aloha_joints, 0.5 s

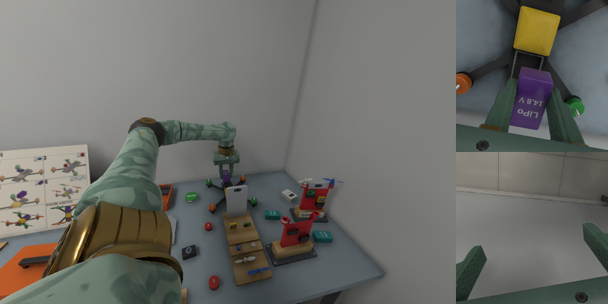R joints 149 81 -133 125 -117 107 -173, 398 -379 137, 0 0 -100, 0 100 0, 110. L joints -27 101 26 81 129 -93 96, 444 592 90, -1 0 -100, -95 31 1, 33. Torso joints 236. Base. Head 60 26. Camera 157 80 501, 45 78 -44, 86 -50 0
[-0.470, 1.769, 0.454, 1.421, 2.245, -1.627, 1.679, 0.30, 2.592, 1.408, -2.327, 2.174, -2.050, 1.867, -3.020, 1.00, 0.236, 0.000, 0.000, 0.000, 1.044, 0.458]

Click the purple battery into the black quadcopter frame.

[-0.506, 1.770, 0.448, 1.424, 2.224, -1.568, 1.655, 0.00, 2.592, 1.409, -2.327, 2.174, -2.050, 1.867, -3.021, 1.00, 0.236, 0.000, 0.000, 0.000, 1.043, 0.458]
